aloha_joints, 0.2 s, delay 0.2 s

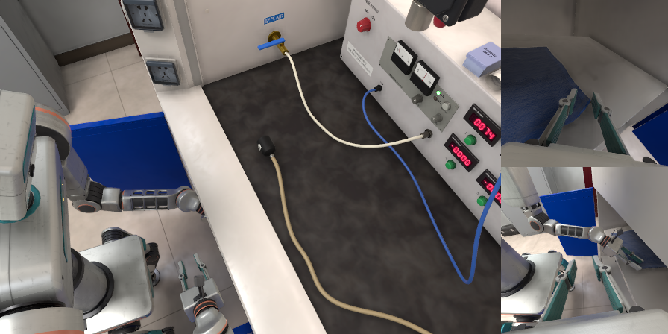R joints 70 64 -80 124 -72 43 -83, 415 -98 745, -11 88 -47, 99 13 2, 38. L joints 15 -1 -14 85 -149 30 -54, 640 66 505, 75 -48 -45, -54 -84 0, 35. Torso joints 154. Camera 531 -480 1821, 13 51 -85, 95 -32 -4
[0.263, -0.023, -0.243, 1.490, -2.604, 0.520, -0.938, 0.24, 1.213, 1.115, -1.401, 2.170, -1.258, 0.749, -1.441, 0.26, 0.154]

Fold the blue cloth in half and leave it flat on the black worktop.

[0.204, -0.054, -0.173, 1.580, -2.607, 0.473, -0.901, 0.26, 1.157, 1.047, -1.391, 2.239, -1.185, 0.496, -1.139, 0.26, 0.154]
